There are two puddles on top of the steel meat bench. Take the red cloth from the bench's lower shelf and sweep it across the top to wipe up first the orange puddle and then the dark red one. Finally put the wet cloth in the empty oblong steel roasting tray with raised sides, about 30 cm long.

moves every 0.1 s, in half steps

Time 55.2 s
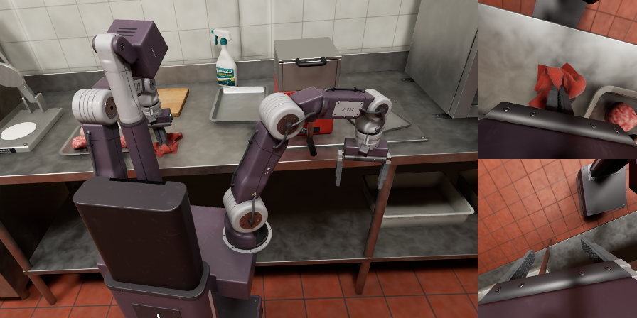C537 R579672440500600500402500518110e518598422 L417673509503599514400503500003e402593439

hold
hold
L499506504
L499506509
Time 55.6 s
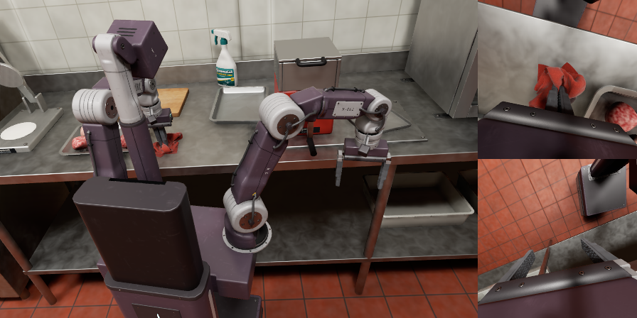C537 R579672440500600500402500518110e518598422 L418673510503599514400503500003e402593440

L494504513
L485504512
L483504493
L487504472
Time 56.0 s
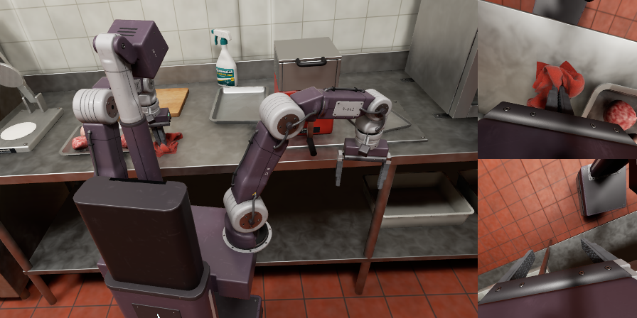C537 R579672440500600500402500518110e518598422 L416673510503599514400503500003e402593440

L501504462
L518504469
L527504496
L526504526
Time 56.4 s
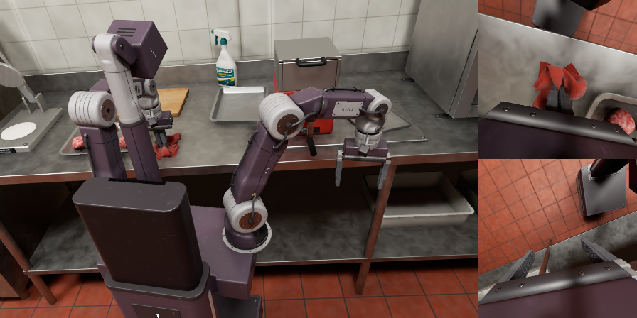C537 R579672440500600500402500518110e518598422 L419673506503599514400503500003e402593436

L511504548
L495504554
L475502538
L461502513
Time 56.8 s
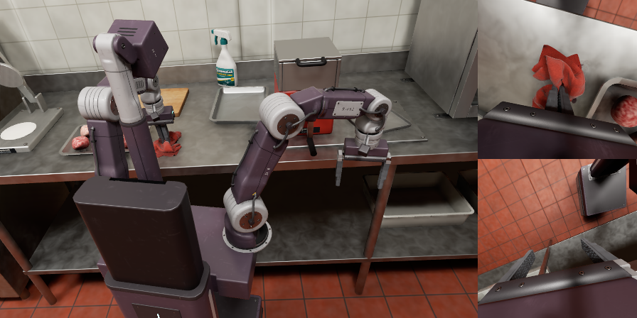C537 R579672440500600500402500518110e518598422 L417673515503599513400503500003e403594445

L462502478
L474502449
L497502436
L517502437
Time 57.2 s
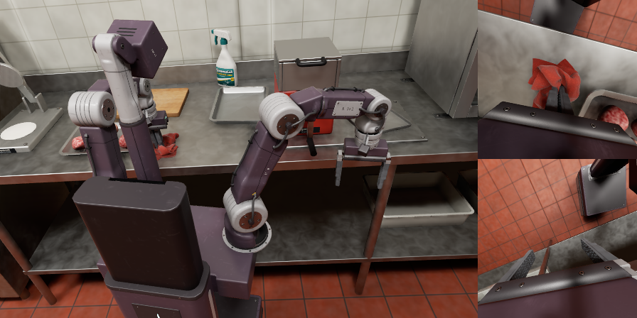C537 R579672440500600500402500518110e518598422 L415673505503599514400503500003e401593436

L536502466
L546502504
L536502543
L518502567
